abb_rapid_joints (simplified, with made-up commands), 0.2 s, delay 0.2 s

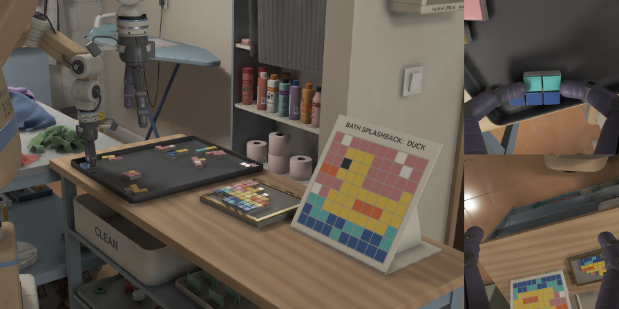R joints 155 29 -126 108 -76 50 67, 336 -268 357, 0 0 -100, 0 100 0, 126, tips 0 -74 146, 0 74 147. L joints 97 60 -125 107 -61 -5 -135, 324 410 13, 0 0 -100, 1 -100 0, 33, tips 0 26 130, 0 -23 130. Torso joints 523. Base. Camera 102 -1514 688, 31 90 -32, 95 -32 1
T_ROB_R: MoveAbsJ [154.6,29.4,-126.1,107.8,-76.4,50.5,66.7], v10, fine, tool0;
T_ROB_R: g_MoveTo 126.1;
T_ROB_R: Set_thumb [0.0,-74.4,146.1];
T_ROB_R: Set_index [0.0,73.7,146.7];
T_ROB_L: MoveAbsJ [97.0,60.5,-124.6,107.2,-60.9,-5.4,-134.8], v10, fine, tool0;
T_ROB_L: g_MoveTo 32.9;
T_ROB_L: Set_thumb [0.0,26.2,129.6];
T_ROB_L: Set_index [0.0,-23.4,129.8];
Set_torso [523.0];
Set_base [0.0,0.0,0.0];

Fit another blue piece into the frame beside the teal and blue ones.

T_ROB_R: MoveAbsJ [154.5,29.4,-126.1,107.8,-76.4,50.5,66.6], v10, fine, tool0;
T_ROB_R: Set_index [0.0,73.6,146.8];
T_ROB_L: MoveAbsJ [102.9,59.5,-120.2,110.0,-69.3,-1.3,-118.9], v200, fine, tool0;
T_ROB_L: g_MoveTo 17.7;
T_ROB_L: Set_thumb [0.0,20.6,127.8];
T_ROB_L: Set_index [0.0,-14.8,127.2];
Set_base [-0.1,0.1,0.0];
